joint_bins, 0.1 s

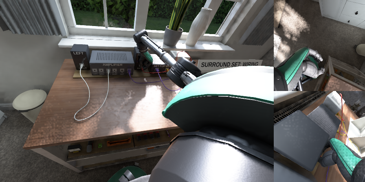R joints 60 53 -33 54 37 -101 109, 523 -592 62, 17 20 -97, -53 -81 -26, 6, tips 13 38 123, 23 59 125, 7 59 125, -10 43 57, -22 41 51. L joints 58 73 -31 114 -94 106 -32, 466 315 220, 32 -58 -75, 26 -70 66, 22, tips 15 -28 125, 24 -65 126, 6 -65 126, -10 -40 66, -21 -39 59. Torso joints 209. Base. Head -46 40. Camera 129 -60 498, 42 -55 -72, -71 -70 12

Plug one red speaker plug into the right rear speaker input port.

129 127 128 126 127 129 127 0 128 128 128 128 128 128 128 128 128 128 128 128 128 128 128 128 128 128 128 128 128 128 60 128 128 128 128 128 128 128 128 128 128 128 128 128 128 128 128 128 128 128 128 128
